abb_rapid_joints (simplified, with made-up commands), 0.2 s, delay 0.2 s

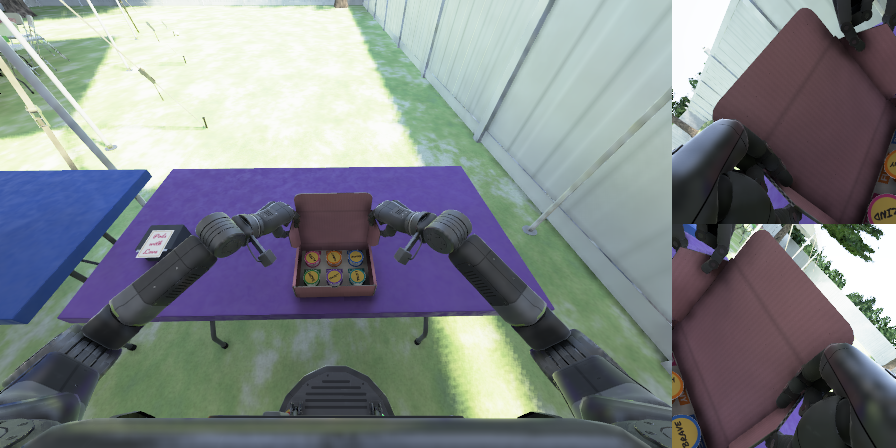R joints 24 37 -32 114 40 -51 0, 490 -116 955, 35 17 -92, 69 62 38, 11, tips 12 28 124, 15 64 125, 6 44 71, -10 41 63, -22 39 57. L joints 27 42 -38 116 37 -48 9, 486 126 956, 35 -16 -92, -71 59 -38, 7, tips 13 -30 124, 16 -61 124, 6 -44 67, -10 -41 59, -21 -40 54. Torso joints 363. Base. Head 0 49. Camera 72 0 1453, 66 0 -75, 0 -100 0
T_ROB_R: MoveAbsJ [24.5,36.7,-32.2,113.8,40.2,-51.2,0.3], v10, fine, tool0;
T_ROB_R: g_MoveTo 11.0;
T_ROB_R: Set_thumb [12.3,27.9,123.8];
T_ROB_R: Set_index [15.2,64.2,125.4];
T_ROB_R: Set_middle [6.3,43.5,70.6];
T_ROB_R: Set_ring [-9.5,40.9,62.9];
T_ROB_R: Set_little [-21.7,39.4,57.1];
T_ROB_L: MoveAbsJ [26.7,42.2,-37.5,115.7,36.9,-48.0,9.4], v10, fine, tool0;
T_ROB_L: g_MoveTo 7.2;
T_ROB_L: Set_thumb [12.7,-30.0,123.5];
T_ROB_L: Set_index [16.0,-60.9,124.2];
T_ROB_L: Set_middle [6.5,-43.6,66.6];
T_ROB_L: Set_ring [-9.7,-40.7,59.1];
T_ROB_L: Set_little [-21.2,-40.0,53.8];
Set_torso [363.4];
Set_base [0.0,0.0,0.0];
Set_head [0.0,48.6];

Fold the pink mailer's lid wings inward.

T_ROB_R: MoveAbsJ [19.6,25.5,-29.2,117.7,16.9,-62.4,19.4], v300, fine, tool0;
T_ROB_R: g_MoveTo 10.0;
T_ROB_R: Set_thumb [14.8,30.1,123.6];
T_ROB_R: Set_index [15.3,65.0,125.3];
T_ROB_R: Set_middle [6.4,43.5,72.8];
T_ROB_R: Set_ring [-9.5,40.8,64.4];
T_ROB_R: Set_little [-21.5,39.3,57.3];
T_ROB_L: MoveAbsJ [21.6,30.9,-33.6,119.2,15.1,-61.9,27.9], v300, fine, tool0;
T_ROB_L: g_MoveTo 12.8;
T_ROB_L: Set_thumb [15.8,-27.5,124.5];
T_ROB_L: Set_index [14.8,-66.1,125.4];
T_ROB_L: Set_middle [6.5,-44.6,71.7];
T_ROB_L: Set_ring [-10.1,-41.1,63.8];
T_ROB_L: Set_little [-21.3,-40.3,57.3];
Set_base [0.0,-0.1,0.0];
